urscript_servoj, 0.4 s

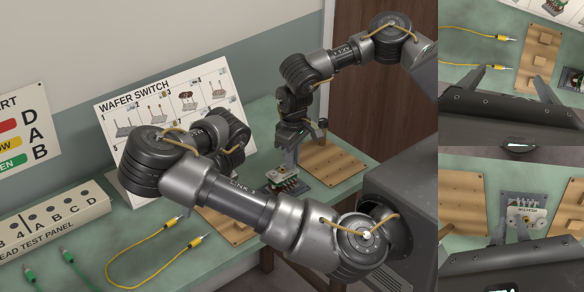R joints 106 1 -110 83 -73 18 154, 546 -29 89, 1 0 -100, -31 95 -1, 20. L joints 119 40 -119 127 -68 -12 -5, 520 272 130, 41 1 -91, 3 -100 0, 100. Torso joints 669. Base. Camera -419 842 1120, 67 -44 -60, -58 -81 -6
servoj([1.8484, 0.0154, -1.9178, 1.4417, -1.2674, 0.3065, 2.6829]) # right
rq_move(208) # right
servoj([2.0713, 0.6919, -2.0701, 2.2096, -1.1825, -0.2121, -0.0862]) # left
rq_move(23) # left
set_torso([0.669])
set_base([0.000, 0.000, 0.0000])

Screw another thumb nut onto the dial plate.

servoj([1.8437, 0.0168, -1.9116, 1.4366, -1.2732, 0.3100, 2.7102]) # right
rq_move(185) # right
